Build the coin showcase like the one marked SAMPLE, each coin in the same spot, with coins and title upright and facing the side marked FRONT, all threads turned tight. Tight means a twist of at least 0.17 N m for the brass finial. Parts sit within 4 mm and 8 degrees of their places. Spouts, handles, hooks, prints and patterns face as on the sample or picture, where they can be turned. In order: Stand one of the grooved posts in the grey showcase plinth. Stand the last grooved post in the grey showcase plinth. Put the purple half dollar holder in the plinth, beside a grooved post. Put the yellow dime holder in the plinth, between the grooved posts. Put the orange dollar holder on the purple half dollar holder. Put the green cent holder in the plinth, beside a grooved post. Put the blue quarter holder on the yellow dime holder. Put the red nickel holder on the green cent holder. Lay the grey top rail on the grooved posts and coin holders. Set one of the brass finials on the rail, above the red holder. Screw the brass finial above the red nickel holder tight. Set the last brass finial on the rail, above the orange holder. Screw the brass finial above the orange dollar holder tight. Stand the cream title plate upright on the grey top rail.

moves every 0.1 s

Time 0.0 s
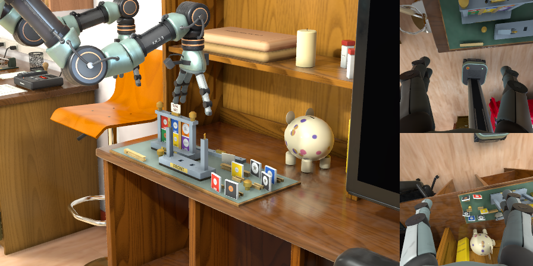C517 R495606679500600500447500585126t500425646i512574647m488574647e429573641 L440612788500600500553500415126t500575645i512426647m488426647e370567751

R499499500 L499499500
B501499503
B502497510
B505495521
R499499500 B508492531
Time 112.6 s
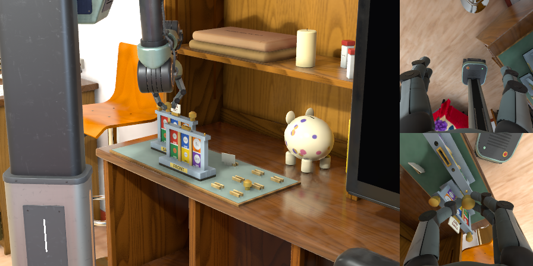C517 R475629766500600500405500468014t500485644i512516646m488516647e470589688 L375611822500600500600500493126t500575645i512426647m488426647e364567744

R499499500500442500500
R500499499500442500500
R500500499500446500500
R500504499500464500500
R499508499
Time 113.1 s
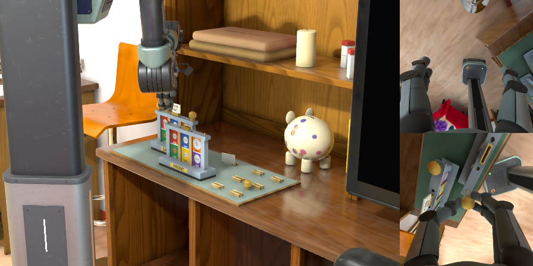C517 R475630766500600500467500406014t500485644i512516646m488516647e470589689 L375611822500600500600500493126t500575645i512426647m488426647e364567744

R499506499
hold
R500499499501500500500
Ri500475488m500474487
hold
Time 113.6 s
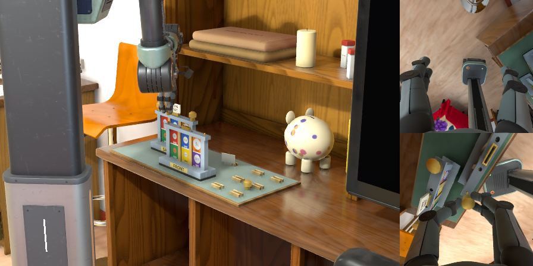C517 R474632766500600500469500405014t500485644i512516646m488516647e470589688 L375611822500600500600500493126t500575645i512426647m488426647e364567744

R500500499
R500507499
R500514500
R500514499499499500500
R500509499
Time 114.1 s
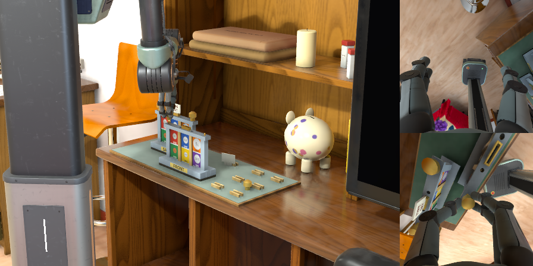C517 R475636766500600500470500405014t500485644i512515646m488516647e470589687 L375611822500600500600500493126t500575645i512426647m488426647e364567744

R500504499500500500500
R500502500
Rt500527486
R499500499
hold
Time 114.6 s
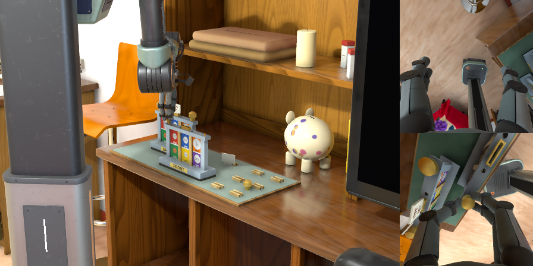C517 R475638767500600500470500405014t500485644i512515646m488516647e470589688 L375611822500600500600500493126t500575645i512426647m488426647e364567744

R499500498
hold
R500500498
R500500499
R500501499
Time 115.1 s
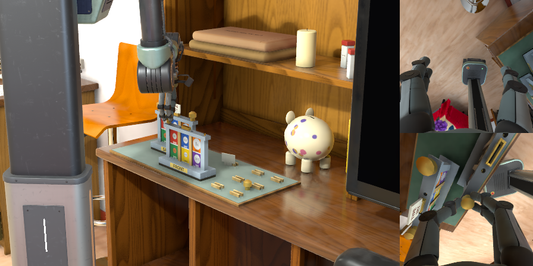C517 R475639766500600500470500405014t500484645i512515646m488516646e470589687 L375611822500600500600500493126t500575645i512426647m488426647e364567744

hold
hold
hold
R500501499500522500500t500515494i500488495m500487495
R500501498500543500500t500499500i500499500m500499500
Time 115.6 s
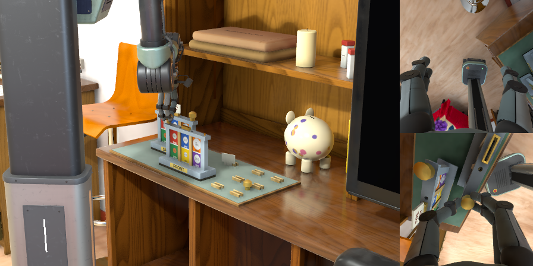C517 R475639766500600500452500412015t500484645i512515646m488516646e470589687 L375611822500600500600500493126t500575645i512426647m488426647e364567744

R499501498500554500500t500501500i500499500m500499500
R499501498500555500500t500501500i500499500m500499500
R499501498500557500500
R499501498500556500500
R499501498500556500500t500503499
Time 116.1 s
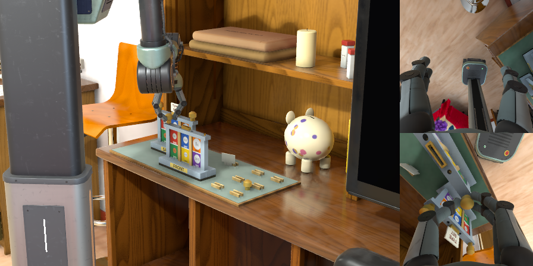C517 R475639766500600500401500490018t500482646i512516646m488517647e470589687 L375611822500600500600500493126t500575645i512426647m488426647e364567744

R499501498500557500500
R499501498500556500500t500504499i500498500
R499501499500556500500m500498499
R499501499500555500500t500505498i500498499m500497499
R499501499500555500500i500497499
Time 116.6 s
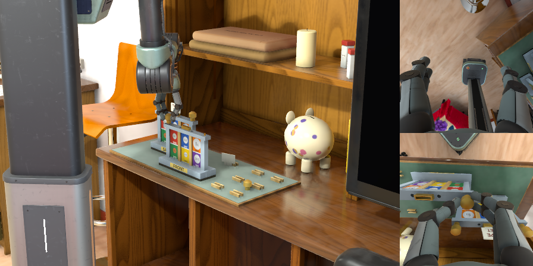C517 R474639766500600500435500576017t500482645i512516646m488517646e469589686 L375611822500600500600500493126t500575645i512426647m488426647e364567744

R499501499500557500500t500506498
R499501499500557500500
R499501499500555500500t500503500i500499500m500498500
R500501499500555500500t500505498i500497499m500496499
R500501499500555500500t500508497i500494498m500494498
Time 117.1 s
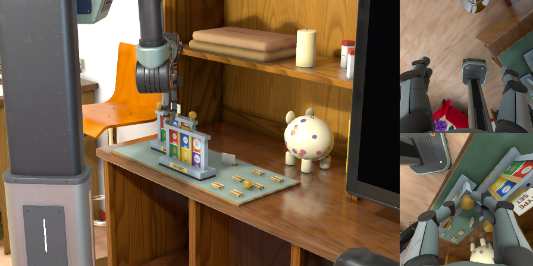C517 R474639766500600500527500596017t500482645i512516646m488516646e469589686 L375611822500600500600500493126t500575645i512426647m488426647e364567744

R500501499500556500500t500509497m500493498
R500501499500556500500t500508497m500494498
R500500499500556500500t500509497i500494498
R500500499500556500500m500494498
R500501499500555500500
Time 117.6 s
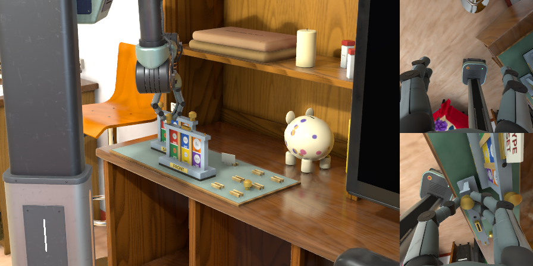C517 R474639766500600500595500531016t500482645i512515646m488516646e469589687 L375611822500600500600500493126t500575645i512426647m488426647e364567744

R500500499500556500500
R500500498500555500500
R500500498500556500500
R500500498500555500500
R500500498500556500500
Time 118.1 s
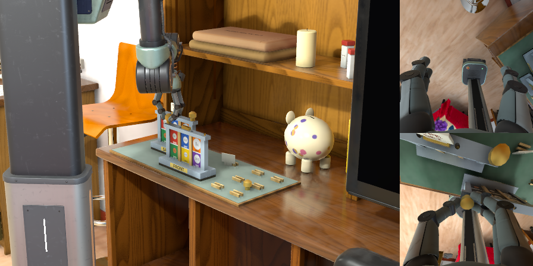C517 R474639766500600500579500438016t500482645i512515646m488516646e469589687 L375611822500600500600500493126t500575645i512426647m488426647e364567744

R500500498500556500500t500507498i500495499m500495499
R500500498500555500500t500502499i500498499m500498499
R500500498500553500500t500499500i500501500m500501500
R500500498500534500500t500498500i500502500m500502500
Rt500497500i500504500m500504500
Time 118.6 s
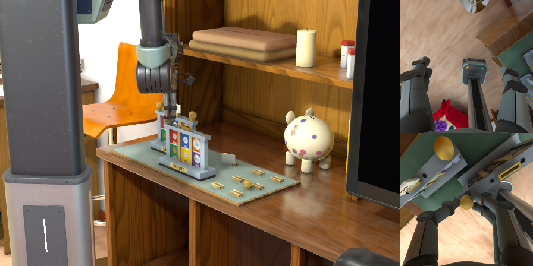C517 R474639766500600500512500401020t500480645i512516646m488517646e469589687 L375611822500600500600500493126t500575645i512426647m488426647e364567744

Rt500497500i500504500m500504500
R500500499500500500500
Ri500502500
R499499500500496500500i500502500m500502500
R499498500500478500500
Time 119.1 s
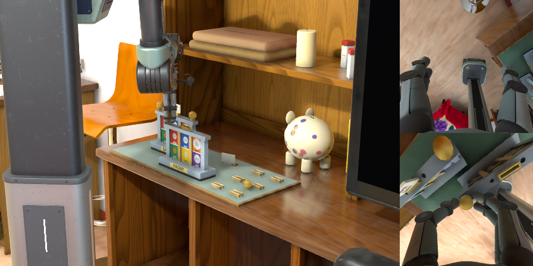C517 R474639766500600500516500401027t500477645i512520646m488521646e469589687 L375611822500600500600500493126t500575645i512426647m488426647e364567744

R499498499500458500500i500502500
R499498499500447500500
R499499499500445500500
R499499499501444500500
R499499499501444500500
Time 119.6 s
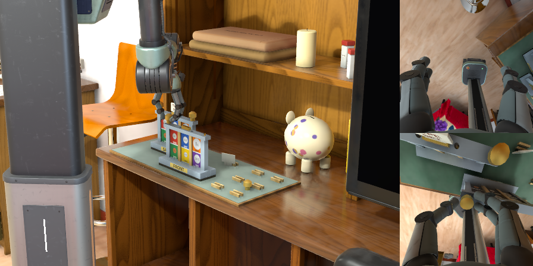C517 R474639766500600500589500454028t500477645i512522646m488522646e469589687 L375611822500600500600500493126t500575645i512426647m488426647e364567744

R499499498500445500500
R500499499500444500500
R500499499500444500500
R500499499500445500500
R500499498500444500500
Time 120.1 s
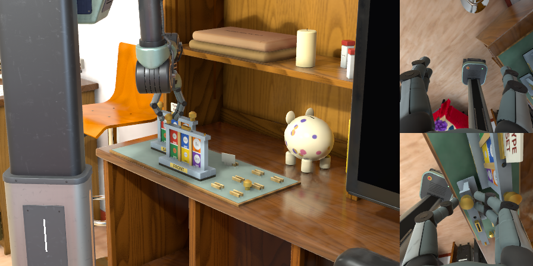C517 R474639766500600500592500540028t500477645i512522646m488522646e469589687 L375611822500600500600500493126t500575645i512426647m488426647e364567744

R500499498500443500500
R500499498500444500500
R500499499500444500500
R500499499500444500500
R500499499500444500500
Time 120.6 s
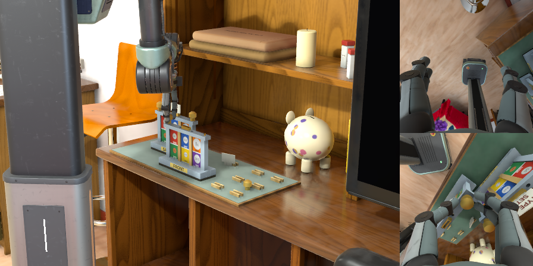C517 R474639766500600500517500599028t500477645i512522646m488522646e469589686 L375611822500600500600500493126t500575645i512426647m488426647e364567744

R500499499500443500500
R500499499500444500500
R500499499500445500500
R500499499500445500500
R500499500500443500500
